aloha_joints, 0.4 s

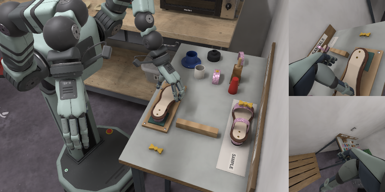R joints 157 2 16 59 72 -49 -19, 542 -294 1258, 0 0 -100, 72 -69 0, 81, tips 13 -10 103, 18 89 104, 3 90 105, -11 90 102. L joints 156 16 32 125 28 0 3, 474 106 1004, -2 -9 -100, -100 8 1, 81, tips 13 9 104, 18 -87 105, 3 -89 105, -10 -88 102. Torso joints 686. Base. Camera 906 -481 1721, -48 52 -71, 77 64 -6
[2.720, 0.283, 0.556, 2.176, 0.492, -0.004, 0.046, 1.00, 0.013, 0.009, 0.104, 0.018, -0.087, 0.105, 0.003, -0.089, 0.105, -0.010, -0.088, 0.102, 2.741, 0.042, 0.279, 1.036, 1.251, -0.858, -0.332, 1.00, 0.013, -0.010, 0.103, 0.018, 0.089, 0.104, 0.003, 0.090, 0.105, -0.011, 0.090, 0.102, 0.686, 0.000, 0.000, 0.000]

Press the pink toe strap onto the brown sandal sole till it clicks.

[2.733, 0.601, 0.296, 2.034, 0.272, -0.227, -0.728, 1.00, 0.013, 0.010, 0.104, 0.018, -0.089, 0.105, 0.003, -0.089, 0.105, -0.010, -0.090, 0.102, 2.742, 0.042, 0.279, 1.037, 1.251, -0.858, -0.332, 1.00, 0.013, -0.010, 0.103, 0.018, 0.089, 0.104, 0.003, 0.090, 0.105, -0.011, 0.090, 0.102, 0.686, 0.000, 0.000, 0.000]
